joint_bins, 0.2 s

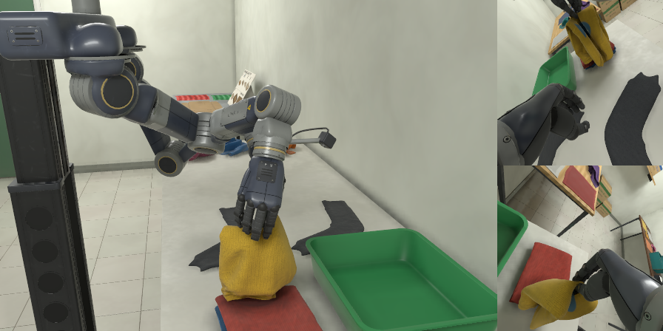R joints -34 63 75 105 -91 -94 35, 360 -370 1014, -11 21 -97, -29 -94 -16, 0, tips 6 37 123, 21 47 125, 3 54 127, -13 47 122, -28 49 109. L joints 2 26 -27 95 41 -92 -43, 431 -15 943, 0 -1 -100, -21 98 -1, 25, tips 15 -27 124, 21 -67 125, 4 -67 125, -12 -68 122, -27 -69 109. Torso joints 649. Base. Camera 211 -1071 1377, 17 94 -31, 98 -18 -1

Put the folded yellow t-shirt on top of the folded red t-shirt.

153 130 132 111 135 131 114 0 128 128 128 128 128 128 128 128 128 128 128 128 128 128 128 128 128 128 128 128 128 128 67 128 128 128 128 128 128 128 128 128 128 128 128 128 128 128 128 128 128 128
